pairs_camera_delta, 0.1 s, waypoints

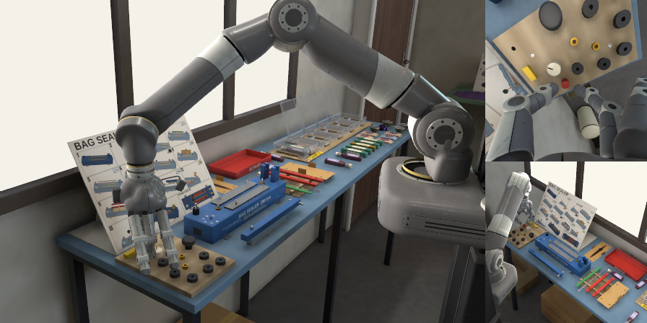R -225 197 1056, -1 95 30, 43 28 -86, 28, tips 0 -26 176, 30 123 158, 0 25 178, -30 123 158. Base. Camera 595, 3 -94 -34

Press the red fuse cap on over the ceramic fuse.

position x=-1 y=+18 z=+6 grip=-6 thumb thumb_x=+0 thumb_y=+4 thumb_z=+0 index index_x=+0 index_y=+2 index_z=-2 middle middle_x=+0 middle_y=-5 middle_z=+0 ring ring_x=+0 ring_y=+2 ring_z=-2 | base forward=+1 left=+0 turn_left=+0.0
